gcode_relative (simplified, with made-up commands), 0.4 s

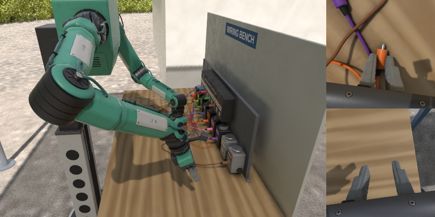R 430 -454 174, 42 0 -91, 0 -100 0, 36. L 425 55 24, -6 -2 -100, -59 81 2, 14. Base. Camera 280 -1105 755, 6 90 -44, 100 -7 -2

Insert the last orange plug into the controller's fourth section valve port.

T2 G91 G1 X0.3 Y-3.2 Z71.7 A-0.6 B0.5 C5.7 S0.0
